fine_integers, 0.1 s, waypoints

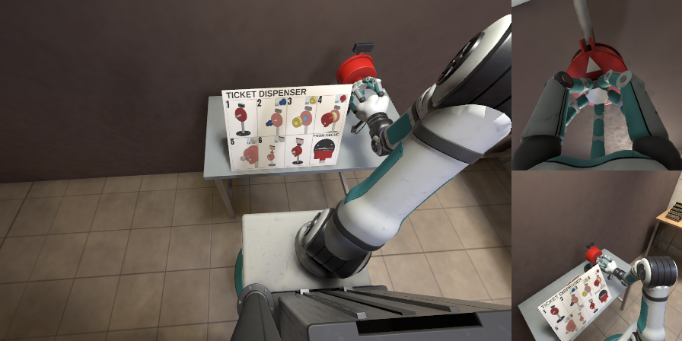R 588 -240 200, 100 1 0, 0 38 93, 29, tips 0 -22 145, 21 -13 145, 18 15 145, -9 20 145, -21 -3 145. Base. Camera 7 181 693, 47 -3 -88, -6 -100 0
58816,-24036,20038,9158,13707,9235,2924,0,-2195,14472,2056,-1257,14527,1794,1516,14505,-913,2048,14493,-2103,-259,14472,0,0,0

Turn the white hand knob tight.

58678,-23921,20043,9265,13637,9356,1522,0,-395,13372,-344,743,12727,-506,16,12905,-13,-552,12893,497,-659,13072,-16,63,0
